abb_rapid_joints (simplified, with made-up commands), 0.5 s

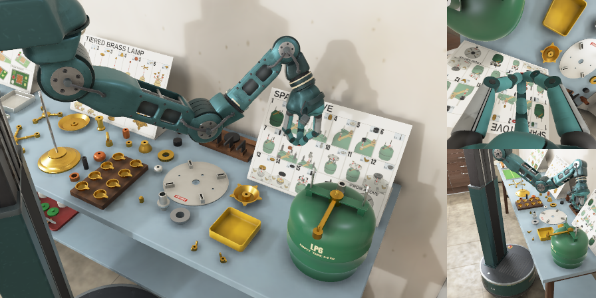R joints -2 50 82 -36 -107 -138, 617 -46 255, 0 0 -100, -51 86 0, 2, tips 0 -7 152, 9 5 152, -9 5 152. Torso joints 653. Base. Camera 113 -849 928, 27 75 -61, 94 -34 0
MoveAbsJ [-1.6,50.2,82.0,-35.8,-106.7,-137.7], v10, fine, tool0;
g_MoveTo 2.1;
Set_thumb [0.0,-7.0,151.7];
Set_index [9.4,5.4,152.2];
Set_middle [-8.9,5.2,152.2];
Set_torso [652.9];
Set_base [0.0,0.0,0.0];

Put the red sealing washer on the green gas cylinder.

MoveAbsJ [10.8,60.2,63.4,-37.3,-102.6,-128.5], v300, fine, tool0;
g_MoveTo 5.6;
Set_thumb [0.0,7.5,143.2];
Set_index [-10.1,-6.1,138.7];
Set_middle [10.5,-6.3,138.7];
Set_base [-0.3,0.0,0.0];
